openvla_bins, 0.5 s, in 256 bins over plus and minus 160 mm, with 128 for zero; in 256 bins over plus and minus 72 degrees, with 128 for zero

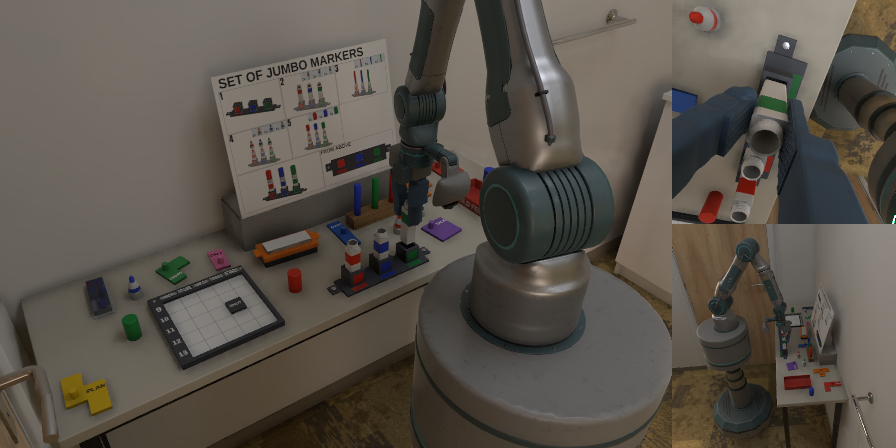R 158 -13 1190, 3 83 56, 53 47 -71, 23. Base. Camera 784, -2 -82 -57

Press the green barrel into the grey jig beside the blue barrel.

129 135 132 128 128 128 21 128 128 128
